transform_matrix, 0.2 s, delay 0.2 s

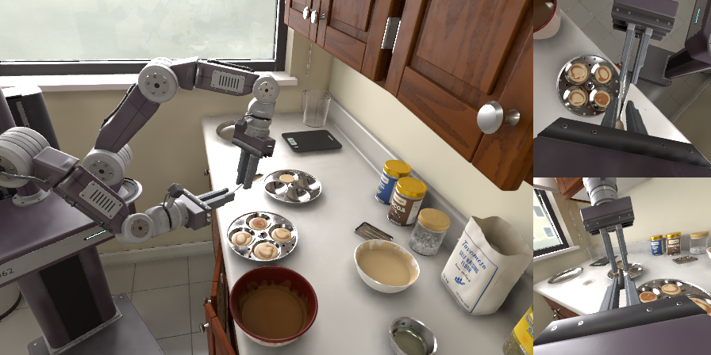R 338 387 114, -6 99 -14, 100 6 0, 13. L 334 449 127, 2 -26 -97, -100 -6 0, 18. Camera 928 -41 652, -60 58 -55, 67 74 5
right matrix: -0.009 0.998 -0.063 0.338 0.141 0.064 0.988 0.387 0.990 0.000 -0.141 0.114; gripper: 0.013
left matrix: 0.060 -0.998 0.016 0.334 -0.964 -0.062 -0.259 0.449 0.260 0.000 -0.966 0.127; gripper: 0.018

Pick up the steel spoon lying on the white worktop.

right matrix: -0.011 0.998 -0.063 0.338 0.143 0.064 0.988 0.387 0.990 0.002 -0.143 0.114; gripper: 0.000
left matrix: 0.060 -0.998 0.015 0.334 -0.965 -0.062 -0.256 0.449 0.257 0.001 -0.967 0.129; gripper: 0.040
